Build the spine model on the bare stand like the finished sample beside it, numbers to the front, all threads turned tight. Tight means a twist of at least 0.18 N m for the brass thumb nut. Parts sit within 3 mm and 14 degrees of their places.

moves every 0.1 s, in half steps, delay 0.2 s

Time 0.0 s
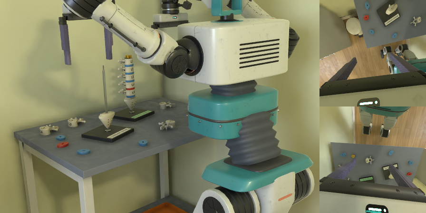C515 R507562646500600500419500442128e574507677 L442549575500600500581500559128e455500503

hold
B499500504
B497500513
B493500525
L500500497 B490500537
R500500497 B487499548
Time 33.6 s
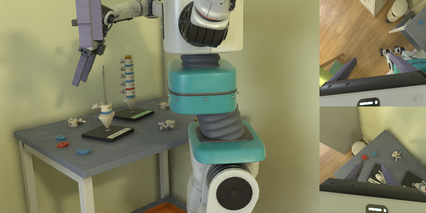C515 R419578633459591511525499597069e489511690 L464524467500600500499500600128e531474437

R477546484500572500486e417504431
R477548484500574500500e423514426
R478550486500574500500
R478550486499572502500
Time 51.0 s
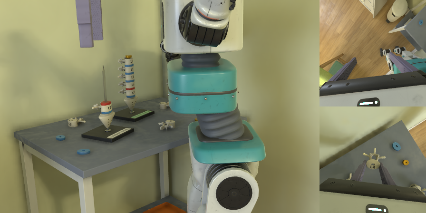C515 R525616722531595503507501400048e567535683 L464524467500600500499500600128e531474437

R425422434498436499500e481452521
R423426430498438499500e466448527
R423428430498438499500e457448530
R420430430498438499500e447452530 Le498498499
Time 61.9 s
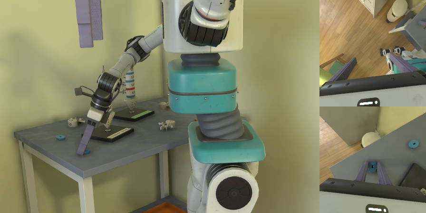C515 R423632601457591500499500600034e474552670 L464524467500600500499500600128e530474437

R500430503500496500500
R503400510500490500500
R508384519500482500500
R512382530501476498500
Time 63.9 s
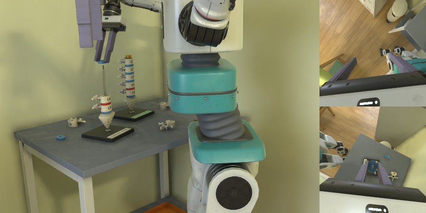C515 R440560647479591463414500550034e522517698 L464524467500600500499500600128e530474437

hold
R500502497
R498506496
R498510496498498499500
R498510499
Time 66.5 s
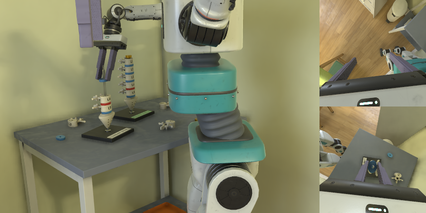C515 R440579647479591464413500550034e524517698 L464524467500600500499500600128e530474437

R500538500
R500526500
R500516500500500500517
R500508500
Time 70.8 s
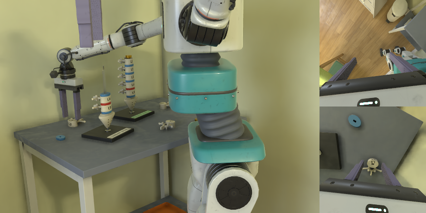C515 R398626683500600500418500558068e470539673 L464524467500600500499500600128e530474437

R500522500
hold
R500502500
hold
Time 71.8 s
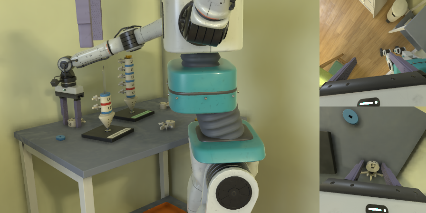C515 R398633683500600500419500558062e468542670 L464524467500600500499500600128e530474437

R500500500500500500490
R500486500500500500490
R500464500500500500490
R506438495500486500500
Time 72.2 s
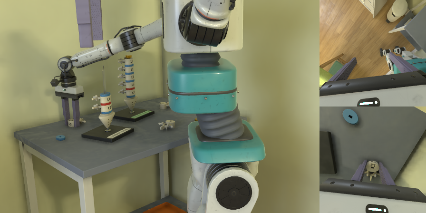C515 R398633683500600500419500558046e468542670 L464524467500600500499500600128e530474437

R521416483500464500500
R535404474500450500500e547448557
R546402467498448499500
R551400461498448496500
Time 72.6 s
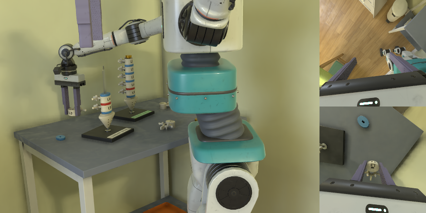C515 R401618681499600501410499543046e474536678 L464524467500600500499500600128e530474437

R552400459500448497500
R553402458498450499500
R554402456498450499500
R554402456500448497500
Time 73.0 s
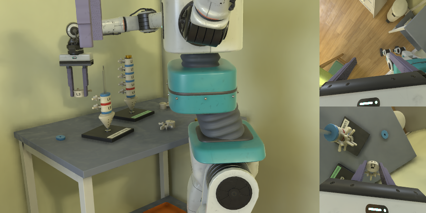C515 R412596672499600501400499504046e484526688 L464524467500600500499500600128e530474437

R557404456500448497500
R559406452500446497500
R561410451500442497500
R561418451498442496500
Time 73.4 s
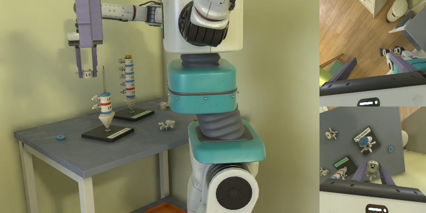C515 R424574663499600501406499465046e492520692 L464524467500600500499500600128e530474437

R558432451498442496500
R549456459498444499500
R536486470498452499500
R522508482500466497500
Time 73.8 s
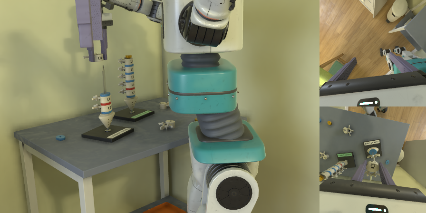C515 R437558652499600501430500429046e495517693 L464524467500600500499500600128e530474437

R510522490498478499500
R504522495498488499500
R501510498500494500500
hold
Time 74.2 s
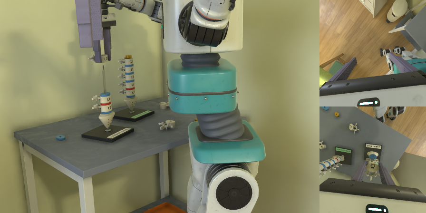C515 R442561649500600500448500414046e497517694 L464524467500600500499500600128e530474437

hold
R500500500
R500504500500502500500
R499506502
R499508502
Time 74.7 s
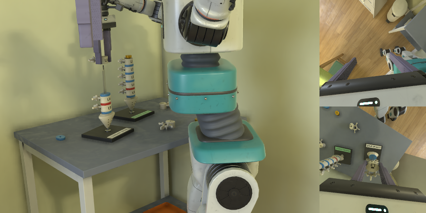C515 R442561649500600500450500413046e497517694 L464524467500600500499500600128e530474437

R500510500
R500512500
R500510500
R500510500
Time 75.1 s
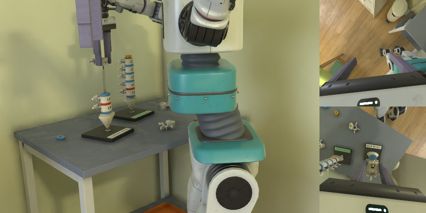C515 R442563649500600500449500414046e497518694 L464524467500600500499500600128e530474437

R500510500
R500512500
R500512500
R500510500
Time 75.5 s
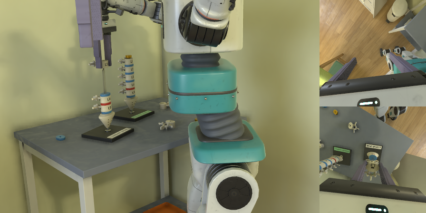C515 R442565649500600500449500414046e498518694 L464524467500600500499500600128e530474437

R500510500
R500510500e503496502
R500510500e503496502
Re503500502
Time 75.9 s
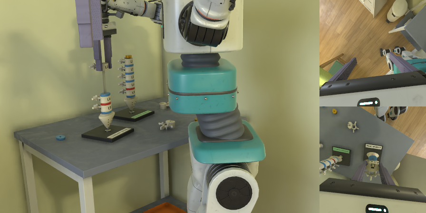C515 R442568649500600500449500414046e498519694 L464524467500600500499500600128e530474437

hold
hold
hold
hold
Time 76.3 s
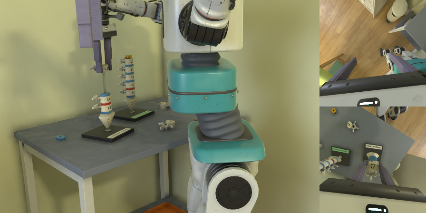C515 R442569649500600500449500414046e499518695 L464524467500600500499500600128e530474437

R500514500
R500530500
R500546500
R500556500
R500558500
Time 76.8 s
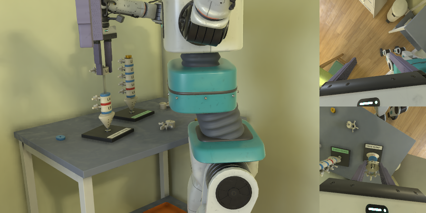C515 R442572649500600500449500414046e499519695 L464524467500600500499500600128e530474437

R500550500
R500540500
R500532500
R500524500
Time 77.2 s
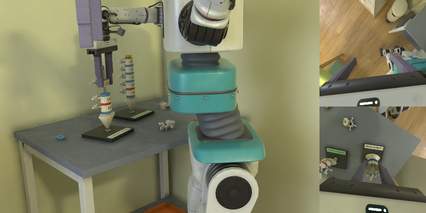C515 R442585649500600500449500414046e501521695 L464524467500600500499500600128e530474437

R500516500500500500518
hold
hold
R500500500
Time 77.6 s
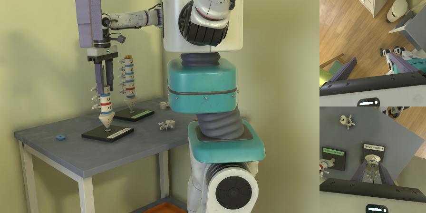C515 R442590649500600500449500414046e501523695 L464524467500600500499500600128e530474437

hold
hold
R500476500
R500450500
R500420500
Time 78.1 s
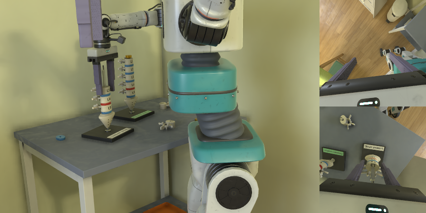C515 R442590649500600500449500414064e501523695 L464524467500600500499500600128e530474437

R500398500
R498388499500502500500e484472495 Le500502500
R499386494500508500500
R496388479500524500500
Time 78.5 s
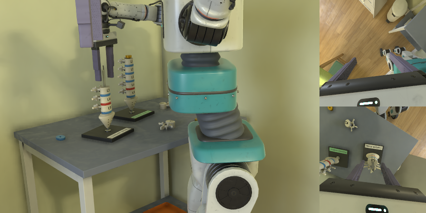C515 R442574649500600500449500414064e500520695 L464524467500600500499500600128e530474437

R491396463501540498500e442460473
R485408441500550497500e437440464
R482418423498556499500e445420457
R477428412500560500500e454406449
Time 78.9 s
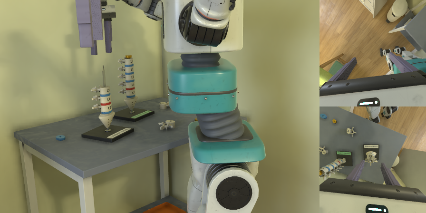C515 R441549644499600500435500424064e491512691 L464524467500600500499500600128e530474437

R477438406500564500500e462400441
R476450403500566500500e467408434
R477462406499566502500e464432432
R480480418499562502500e467458442
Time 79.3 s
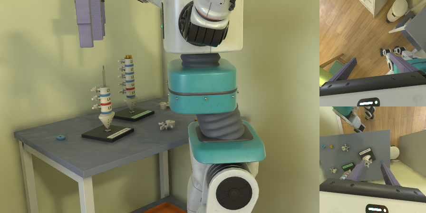C515 R436533625501600501408501460064e480492680 L464524467500600500499500600128e530474437

R483494434499554502500
R489504459499540502500
R496510479497526500500
R498510493497512500500
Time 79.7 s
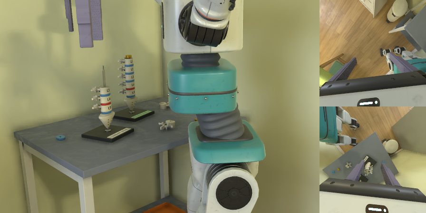C515 R431527607500600501400500506064e473481666 L464524467500600500499500600128e530474437

R498504499
hold
hold
hold
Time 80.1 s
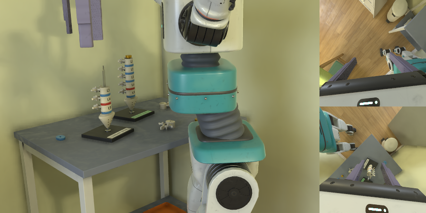C515 R431529604500600500402500518064e472480665 L464524467500600500499500600128e530474437

hold
R500508500e501506498 L500508500e502506501
R500524500e501520498 L500524500e502520501
R500538500e500534500 L500538500e500534500
R500548500e499542502 L500548500e500542497
R500546500e499542502 L500546500e500544497
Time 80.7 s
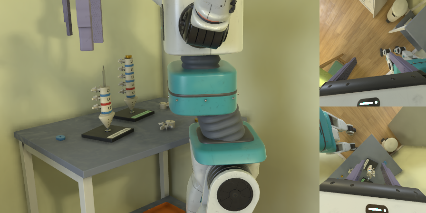C515 R431531604500600500402500518064e472483665 L464526467500600500499500600128e530476437

R500540500e500540500 L500540500e500540500
R500538500e500540500 L500540500e500540500
R500538500e500540500 L500538500e500538500
R500538500e500538500 L500538500e500538500
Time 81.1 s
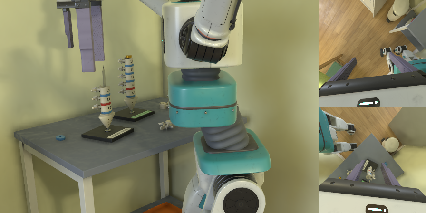C515 R431542604500600500402500518064e472492665 L464536467500600500499500600128e531486436

R500538500e500538500 L500538500e500538500
R500536500e500538500 L500536500e500538500
R500530500e500536497 L500530500e500534503
R500520500e501526496 L500520500e501526506
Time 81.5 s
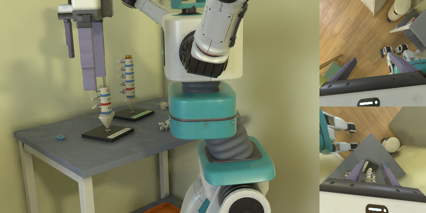C515 R431550605500600500402500518064e472501665 L464545467500600500499500600128e530495436

Re501510496
L500500500
hold
hold
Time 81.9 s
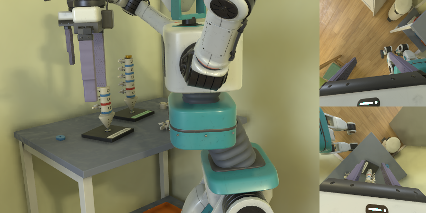C515 R431555604500600500402500518064e472506665 L464550467500600500499500600128e531500437

hold
R498500503500516500500
R491504508500532500500
R481520518500548500500
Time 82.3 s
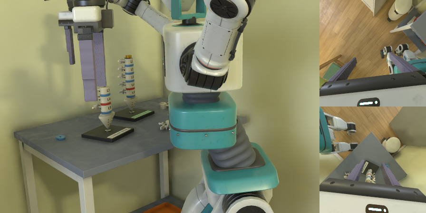C515 R431555605500600500402500519064e472506665 L464550467500600500499500600128e531500437

R472538529500562500500
R466552537500568500500
R461562541502570501500
R457570543502570501500e499520514
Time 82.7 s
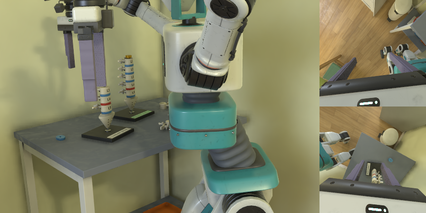C515 R426561610500600500418500557064e472507666 L464550467500600500499500600128e531500437

R457576543500570500500e497522513
R457578545500570500500e496526512
R456580547502570501491e493530509
R456582547500570503500e489530507
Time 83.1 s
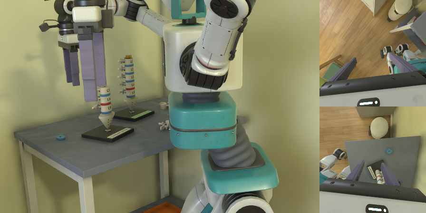C515 R417577619501600500459500591064e472512669 L464550467500600500499500600128e531500437

R456584547500570503500e489530504
R456584544500570503500e486530499
R457584543500568500500
R460582542500568500500
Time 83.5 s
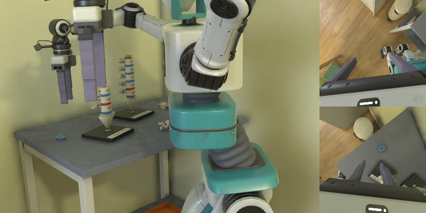C515 R407595630500600500512500599055e469519671 L464550467500600500499500600128e531500437

R462582539502568501500
R467574533500564503500
R475562526500558503500
R485542516502544501500
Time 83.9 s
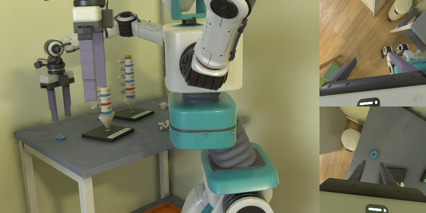C515 R398614639501600500561499579055e465527669 L464550467500600500499500600128e531500437

R492524507502528501500
R496510502
R499504502500504500500
hold
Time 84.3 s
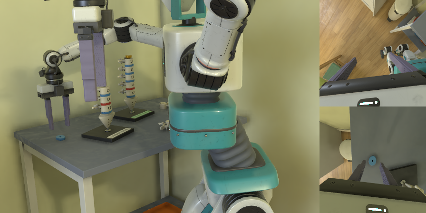C515 R395622642500600501581500558055e462532667 L464550467500600500499500600128e531500437

hold
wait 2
R503498500
hold
hold
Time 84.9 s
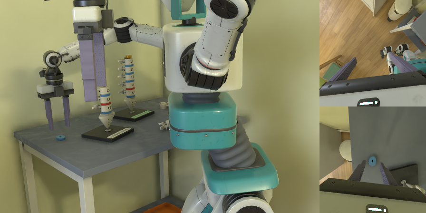C515 R395622642500600500582500558055e462532667 L464550467500600500499500600128e531500437

hold
R497516500499498502500
R493534499
R496542499
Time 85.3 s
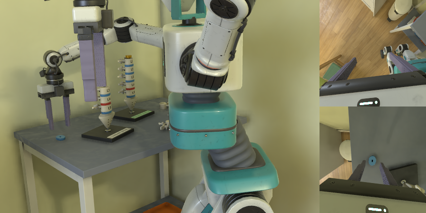C515 R395622642500600500582500558055e462532667 L464550467500600500499500600128e531500437

R498542499
R498534499
R500524500
hold
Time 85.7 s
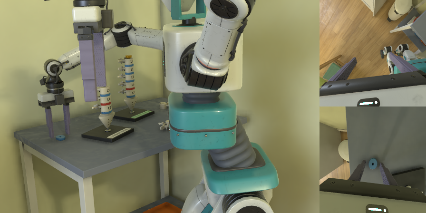C515 R395631642500600500581500558055e461536666 L464550467500600500499500600128e531500437

R500502500
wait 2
R500500500500500500460
R500500500500500500460
R500500500500500500460
hold
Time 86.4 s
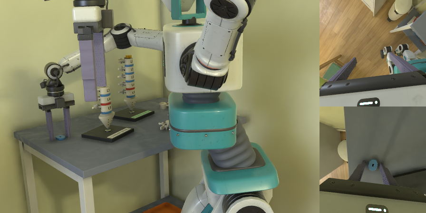C515 R395633641500600500581500558055e460538666 L464550467500600500499500600128e531500437

R500500500500500500466
hold
R500486500
R500460500e504472501
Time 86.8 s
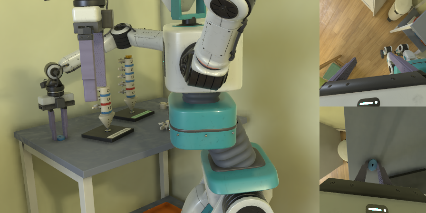C515 R394633641500600500581500558034e460538666 L464550467500600500499500600128e531500437

R505428494500506500500e511456506
R518400483501516498500
R532388474500526497500
R546388467498532499500
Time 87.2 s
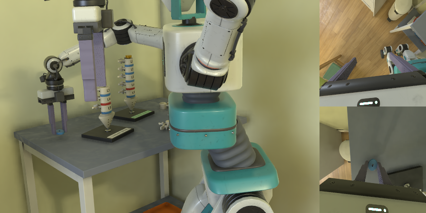C515 R395625641499600500582501557034e462532667 L464550467500600500499500600128e531500437

R555392464498534499500
R563396468500536497500
R570398475500540497500e545446514
R575398485500542497500
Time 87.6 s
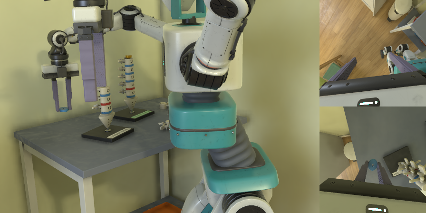C515 R404600634499600500593501537034e469520671 L464550467500600500499500600128e531500437

R578400500500544497500
R581404517500548497500
R578412533500550497500
R575424550500550497500
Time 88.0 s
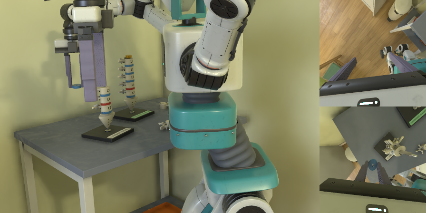C515 R420577631499600500600501506034e481510676 L464550467500600500499500600128e530500437

R565444560500548497500
R551468562500544497500
R534492551500534497500
R519512535501526498500
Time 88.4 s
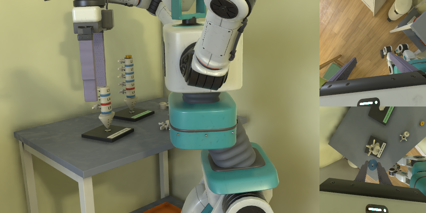C515 R436561641499600500595501469034e496509685 L464550467500600500499500600128e531500437

R508516519501516498500
R502508507501506498500
hold
hold
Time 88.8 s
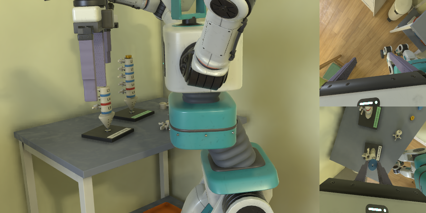C515 R441561649499600500587500450034e502514689 L464550467500600500499500600128e531500437

hold
R496504502
R494508501
R497510500
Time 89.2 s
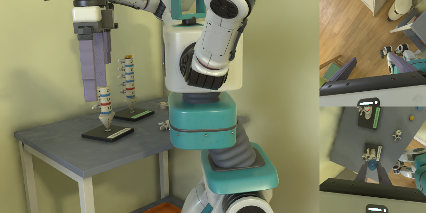C515 R441561649500600500586500450034e502514689 L464550467500600500499500600128e531500437

R500510500
R500510500
R500512500
R500518500
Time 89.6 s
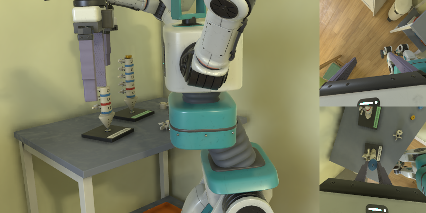C515 R441563649500600500586500450034e502515689 L464550467500600500499500600128e531500437

R500500500
hold
hold
hold
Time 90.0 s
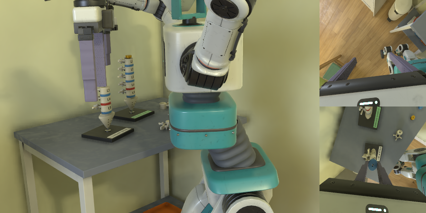C515 R441563650500600500586500450034e502515689 L464550467500600500499500600128e531500437

hold
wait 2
R500496500499498502500
hold
R502504501
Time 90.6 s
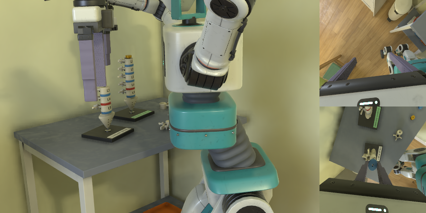C515 R441563649500600500587500450034e502515689 L464550467500600500499500600128e531500437

R500510500
R500512500
R499514502
R499512502
